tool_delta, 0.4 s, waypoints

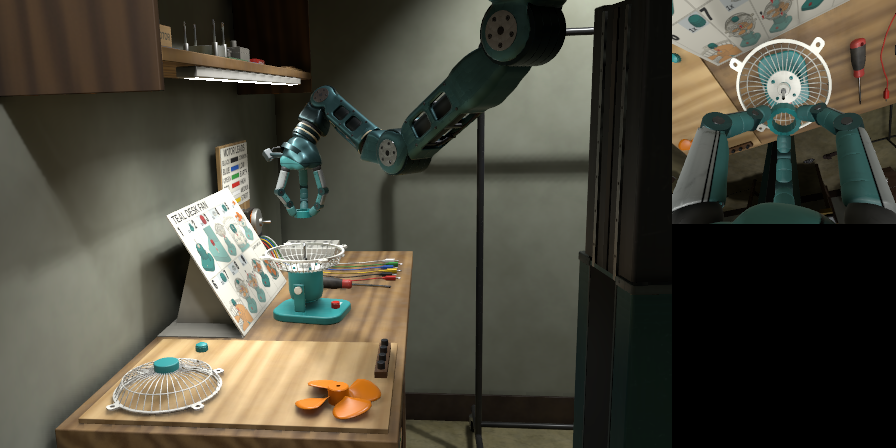R -82 246 1478, 0 100 0, 87 0 50, 34, tips 0 -26 152, 23 13 152, -21 12 152. Base. Camera 495, -1 19 98, 100 3 0

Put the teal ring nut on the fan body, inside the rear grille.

R500500540500500500485t500510496i487492495m514493494
